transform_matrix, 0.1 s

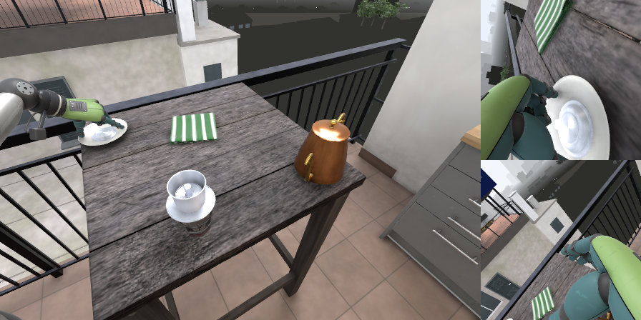R 438 -116 458, 19 94 -30, 98 -21 -5, 96, tips 15 -12 123, 21 106 124, 4 106 125, -13 107 122, -28 104 102. L 551 639 29, 35 27 -90, -64 77 -2, 73, tips 16 14 122, 15 -104 124, 6 -44 74, -10 -40 66, -21 -39 60. Camera 128 26 457, 69 23 -69, 32 -95 0
right matrix: 0.111 0.975 0.191 0.438 0.279 -0.215 0.936 -0.116 0.954 -0.051 -0.296 0.458; gripper: 0.096; thumb: 0.015 -0.012 0.123; index: 0.021 0.106 0.124; middle: 0.004 0.106 0.125; ring: -0.013 0.107 0.122; little: -0.028 0.104 0.102
left matrix: -0.683 -0.641 0.349 0.551 -0.582 0.767 0.270 0.639 -0.441 -0.019 -0.897 0.029; gripper: 0.073; thumb: 0.016 0.014 0.122; index: 0.015 -0.104 0.124; middle: 0.006 -0.044 0.074; ring: -0.010 -0.040 0.066; little: -0.021 -0.039 0.060

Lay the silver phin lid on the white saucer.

left matrix: -0.682 -0.642 0.351 0.551 -0.583 0.767 0.268 0.639 -0.441 -0.022 -0.897 0.028; gripper: 0.070; thumb: 0.017 0.010 0.123; index: 0.015 -0.105 0.124
